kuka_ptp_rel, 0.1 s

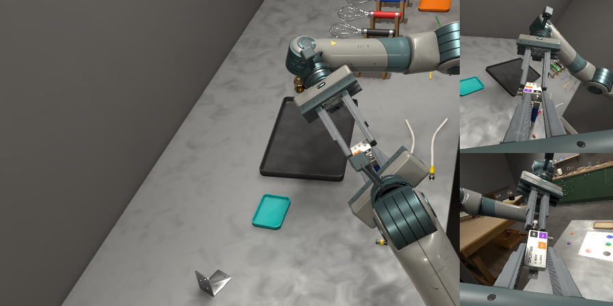R joints 72 -11 -42 37 -67 105 -56, 589 212 253, -69 67 -28, 72 56 -42, 39. L joints 22 48 8 123 -81 76 19, 548 266 274, 43 -82 -38, -53 -57 63, 19. Torso joints 724. Camera 306 1067 1011, 43 -64 -64, -88 -45 -15

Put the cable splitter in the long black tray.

R: GRIP(29.5)
L: PTP_REL {A1 -0.05, A2 0.96, A3 -0.74, A4 -0.23, A5 0.76, A6 -0.95, A7 11.43}
L: GRIP(18.6)
